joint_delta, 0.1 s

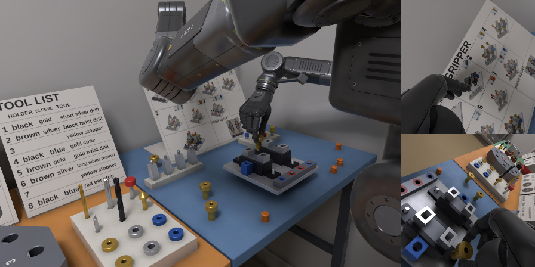R joints 48 19 -49 70 81 -87 -77, 461 -64 97, 0 1 -100, -38 93 1, 11, tips 11 28 124, 18 64 125, 6 45 70, -10 42 62, -22 40 56. L joints 63 8 -35 60 36 -76 2, 660 83 252, 0 0 -100, -91 42 0, 96, tips 15 12 123, 21 -106 124, 4 -106 125, -13 -107 122, -28 -104 102. Torso joints 396. Base. Camera -187 456 425, 84 -42 -36, -46 -88 -4

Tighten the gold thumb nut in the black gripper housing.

R499501500503500500502489t507508497i498492497m500500500r500500500l500500500 L500500500501500499501500t500500500i500500500m500500500r500500500l500500500 B500500500
